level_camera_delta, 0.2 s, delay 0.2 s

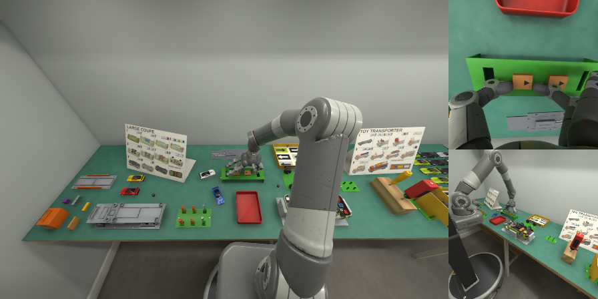R 143 757 555, -5 100 0, -100 -5 -1, 37, tips 0 -31 157, 30 125 157, 0 29 160, -30 125 157. Base. Camera 812, 0 71 70, 100 0 0

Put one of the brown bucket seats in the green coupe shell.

R501500500500500500489t500505501i500500500m500494500r500500500 B500500500
